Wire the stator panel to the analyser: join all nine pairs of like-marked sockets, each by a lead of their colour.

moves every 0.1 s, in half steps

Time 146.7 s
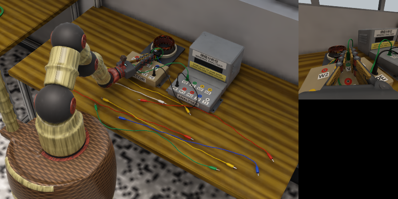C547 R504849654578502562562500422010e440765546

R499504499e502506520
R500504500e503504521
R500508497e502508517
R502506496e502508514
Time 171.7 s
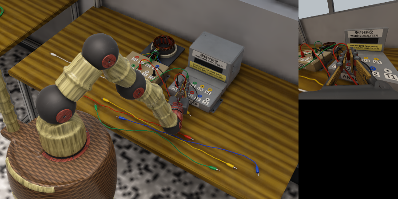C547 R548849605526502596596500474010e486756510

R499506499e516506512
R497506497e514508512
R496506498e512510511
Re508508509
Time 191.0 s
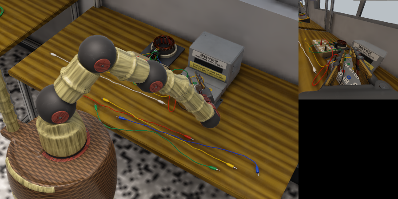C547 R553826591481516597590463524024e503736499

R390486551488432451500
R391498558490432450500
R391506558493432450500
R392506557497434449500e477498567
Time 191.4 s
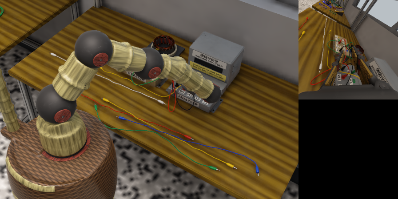C547 R532826603448535578552440561028e500731509

R392506557500434449500
R389508556501434450500
R395502560504432451500
R395508557504432453500
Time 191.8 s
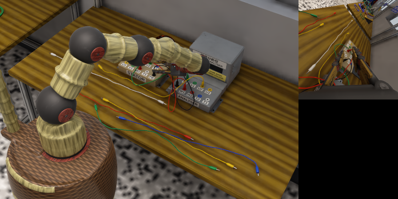C547 R510828615434555551496430571028e492728522

R398508557507434454500
R397506555507434454500
R398504557510434454500
R399504556511434455500
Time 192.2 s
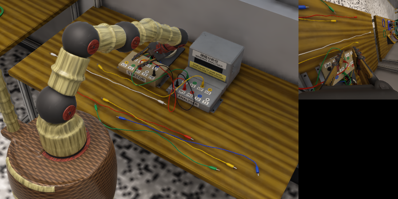C547 R489831627438575523444437553028e480725537

R399506556512432457500
R403504557512432457500
R402506556512432460500
R402506556512432460500
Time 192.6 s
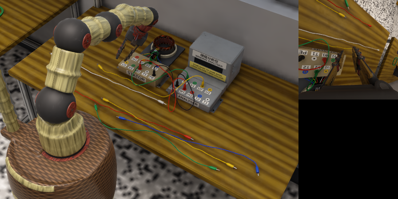C547 R469832639456590503411456512028e464723548

R402506556513432461500
R404508554513434461500
R408518553513438464500
R414536551512444468500e422532548
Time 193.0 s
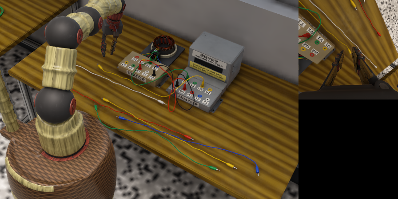C547 R449836651482598497408482466028e446724557

R434566538508452474500e441542551
R456588526508460476500e454552544
R480594510508470482500e471558531
R494582500508478488500
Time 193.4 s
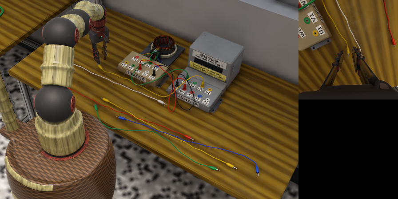C547 R441854657498600499419498442028e435732565

R503554495505488493500
R505532493
R503514495
hold
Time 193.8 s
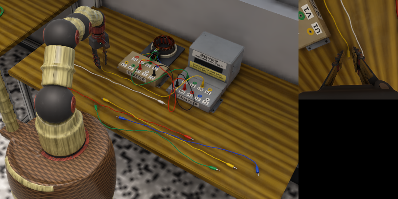C547 R441861657501600500421500439028e434737566

hold
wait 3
R503496495
hold
hold
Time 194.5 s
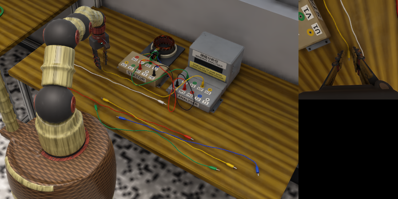C547 R441861656500600500421500439028e435737566

R500494497
hold
R500494497501500501540
R502480496501500501540
R502462496500500500540
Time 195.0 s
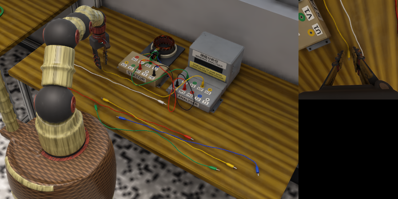C547 R442859656500600500421500439028e435736565

R500450497500500500540
R499450496500500500540
R500466497500500500540
R500482497500500500540
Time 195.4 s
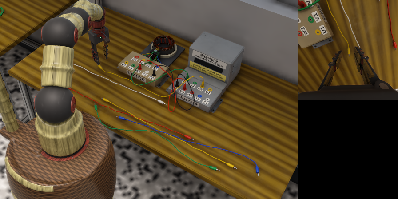C547 R441851656500600501421500439047e435729564

R502496496500500500540
R500496497500500500539
hold
hold
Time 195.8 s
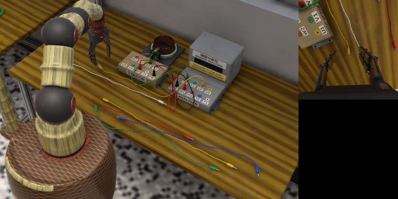C547 R441851656500600500421500439083e435729564

hold
hold
hold
R500516500500498500460
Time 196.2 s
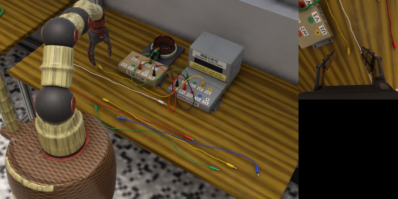C547 R441851656500600500421500439090e435729564

R499536501500496500460
R496550501500496500460
R496544501500496500500
R497524500
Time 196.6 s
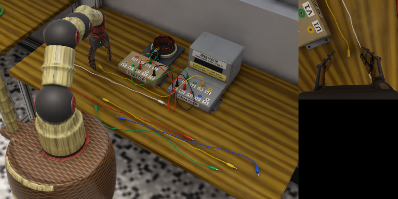C547 R441861657500600499423500437085e434737567

R500506497503500500460
R500492497503500500460
R500494494500500500460
R500496497500500500460
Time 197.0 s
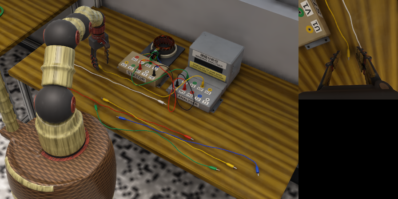C547 R441861657500600500422500437051e434737567

R500500497500500500465
R500510497
R502520496
R502528496
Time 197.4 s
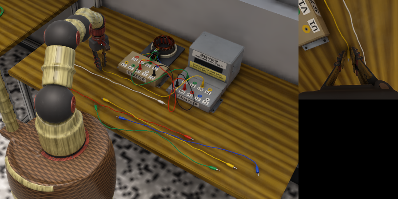C547 R440864657500600500423500437020e434739567

R500524497501500501480e501530513
R500514497e501522513
R500504494e500516508
Re498518507
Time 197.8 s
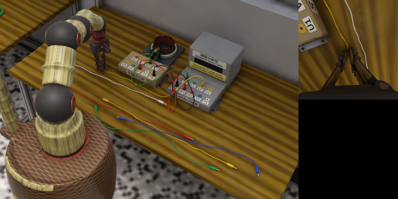C547 R441868658500600500423500437011e435741568

hold
hold
hold
R499480496
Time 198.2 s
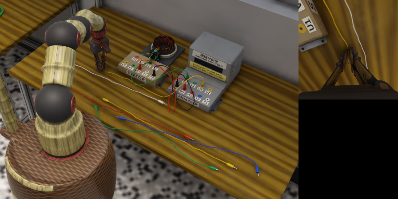C547 R441868657500600500423500437010e435741568

R502458496500498497500
R501434499499494490500
R503426495497486481500
R507422496497478470500
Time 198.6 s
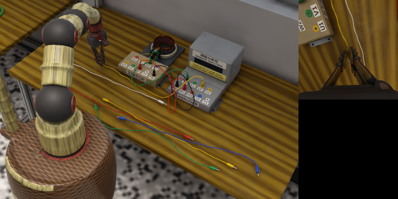C547 R441856657508600500427506432010e432733567

R513422496495474461500
R521424497494472457500
R529428496494470454500
R540430496494468454500
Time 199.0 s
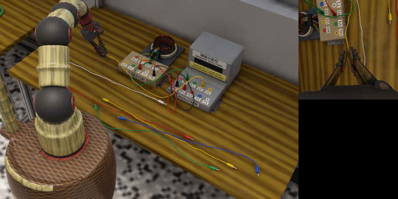C547 R445842657537593501447522418010e425724565

R547434495494468454500
R555442496495468453500
R563450495495468453500
R568458495495468453500
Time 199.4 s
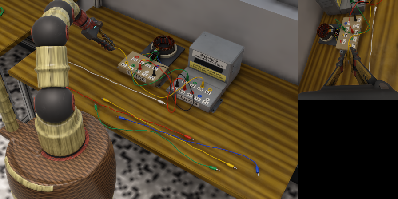C547 R455832657560580508471531409010e421720562

R571464498495466453500
R572472497495466453500
R572476497495468453500
R574480495495468453500
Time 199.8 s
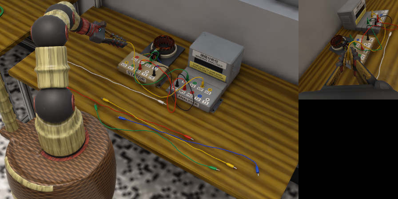C547 R471826657580555523506531405010e422721558

R575484497497468455500
R575492497497466455500
R571506498495466453500
R562526500495468453500
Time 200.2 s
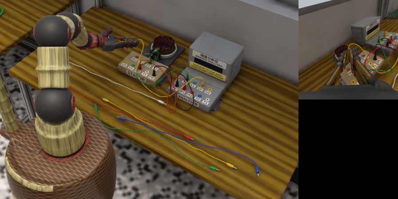C547 R485826657586533539533523408010e426728555

R552542504497468455500
R537554505497468457500
R524562506498470462500
R515566505499476469500
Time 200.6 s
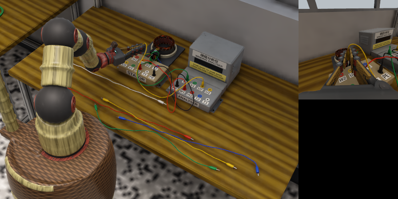C547 R493836659582510556555507417010e432747555

R511566503498482477500
R508552500498490486500
R504534499
R501514499500498500500e503532497
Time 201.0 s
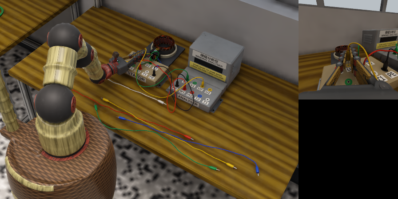C547 R495848660579501562562500421010e435761555

hold
hold
hold
hold
hold
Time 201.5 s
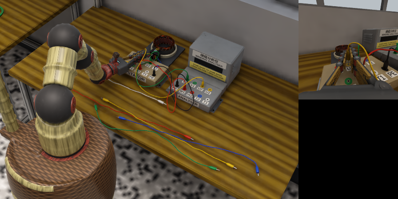C547 R495848660578502562562500422010e435762554

R500498497
hold
R501496499
hold
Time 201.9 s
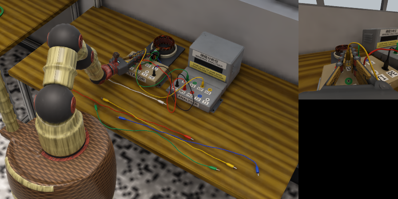C547 R495849660578502562562500422010e435763555

R500496497
hold
hold
R500498497
R500502497
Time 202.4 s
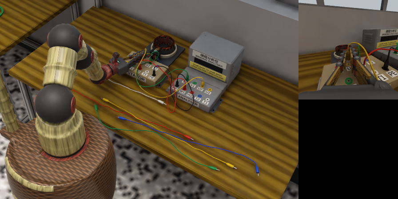C547 R494849660578502562562500422010e435763555

R500506497
R500506497
R500506497
R502506496
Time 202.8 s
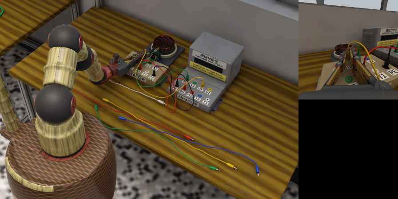C547 R494850660578501562562500422010e435765555

hold
hold
R503498497
R504492499
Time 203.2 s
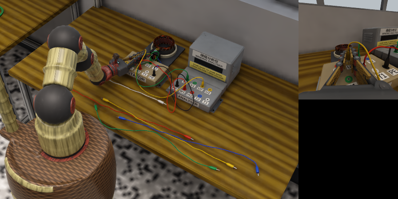C547 R494850660578501562562500422010e435765555

R506490500
hold
R503496497
R500500497
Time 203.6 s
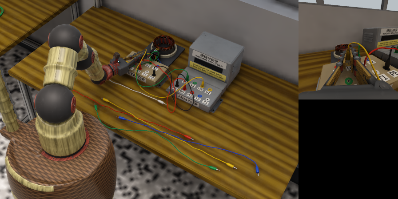C547 R495850661578502562562500422010e435764555

R500504497
R499506496
R500504494
hold
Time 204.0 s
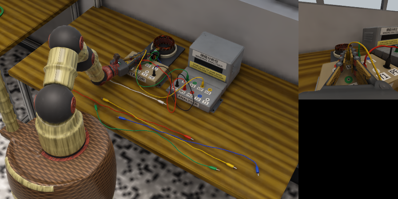C547 R495851661578501562562500422010e435766555

hold
hold
R496500493
R493500493
hold
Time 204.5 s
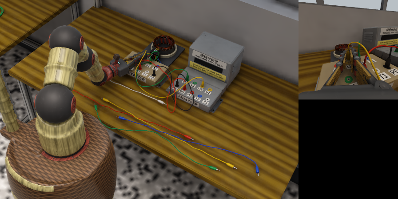C547 R495851661578501562562500422010e435766555

R492498491
hold
hold
hold
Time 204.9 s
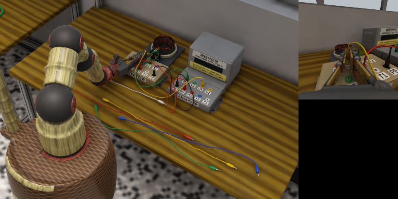C547 R495851661578501562562500422010e435766555

R496512493
R496524493497500503500
R496536490495500507500e502514520
R496544487492498510500
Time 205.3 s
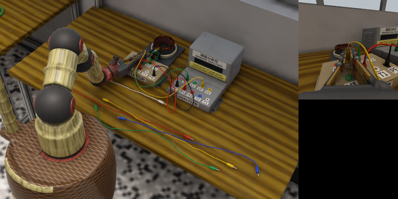C547 R495852660579500562562500421010e435768556

R494558484489498512500
R494568481488498514500
R495560483
R497550484
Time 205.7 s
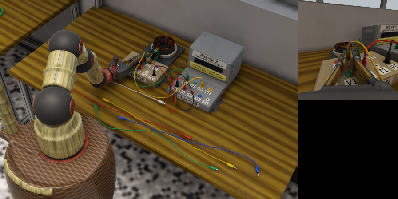C547 R494855660579501562562501421010e435769558

R499526490494498505500
R502502496497498500500
R503496497
R503494497
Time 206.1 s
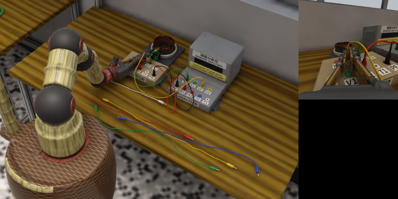C547 R494855660578502562562499422010e435767558

R503494497501500501500
hold
R501494499501500501513
hold
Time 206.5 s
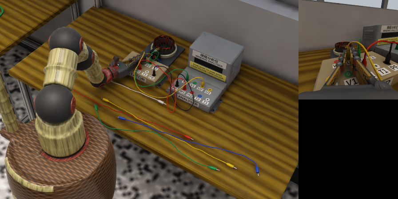C547 R494855660578502562562499422010e435767558

R500494497
hold
hold
hold
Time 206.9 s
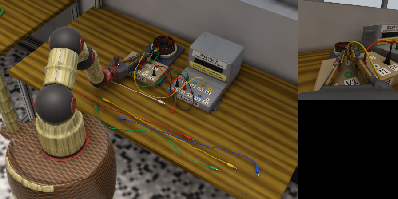C547 R494855660578502562562500422023e435766558

hold
hold
hold
R487490485
R470484473500502500500
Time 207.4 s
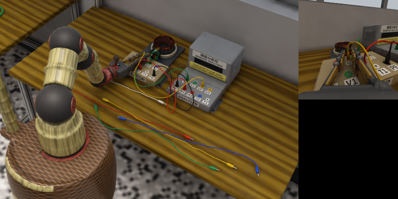C547 R494854660578502562562500422023e435765557

R453466459497508505500
R444446453492516515500
R447422453487524522500
R453412454483530529500
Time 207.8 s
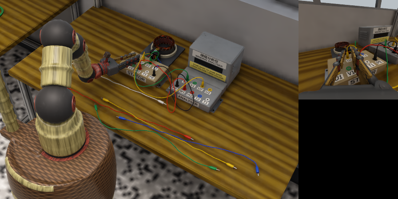C547 R483845651583512555555501417023e427748556

R461412441483534534500
R466422423481536539505
R476452398481534541500
R486480383482534543500
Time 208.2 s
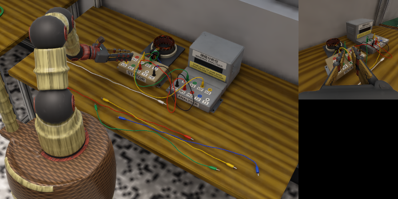C547 R477832639586536536538501407023e422718552

R495508375486534545500
R501518378488534546500
R502524377489532548500
R501522378492530548500
